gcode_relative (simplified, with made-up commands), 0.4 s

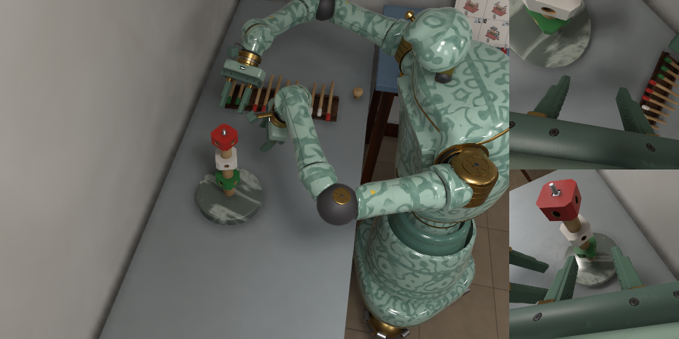R 653 -97 265, 37 69 -62, 88 -48 0, 46. L 565 -38 201, 32 -30 -90, -4 -95 30, 64. Base. Camera 625 927 1232, -2 -63 -77, -100 4 -1

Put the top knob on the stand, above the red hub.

M100 (base) -9.3 4.2 -6.5
